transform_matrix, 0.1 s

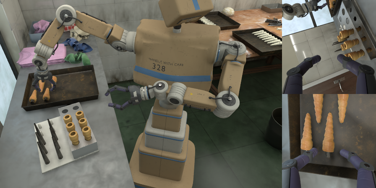R 197 -718 84, -10 -25 -96, -49 86 -17, 50, tips 0 -33 146, 0 33 146. L 352 -243 237, 24 -95 -22, 18 26 -95, 36, tips 0 27 146, 0 -26 146. Base. Camera 1025 70 863, -75 -19 -63, -24 97 0
right matrix: -0.868 -0.486 -0.100 0.197 -0.451 0.857 -0.247 -0.718 0.206 -0.170 -0.964 0.084; gripper: 0.050; thumb: 0.000 -0.033 0.146; index: 0.000 0.033 0.146
left matrix: -0.954 0.179 0.239 0.352 -0.188 0.262 -0.947 -0.243 -0.232 -0.948 -0.216 0.237; gripper: 0.036; thumb: 0.000 0.027 0.146; index: 0.000 -0.026 0.146
base: 0.000 0.000 0.000

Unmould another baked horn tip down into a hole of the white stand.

right matrix: -0.869 -0.485 -0.099 0.194 -0.451 0.858 -0.247 -0.726 0.205 -0.170 -0.964 0.064
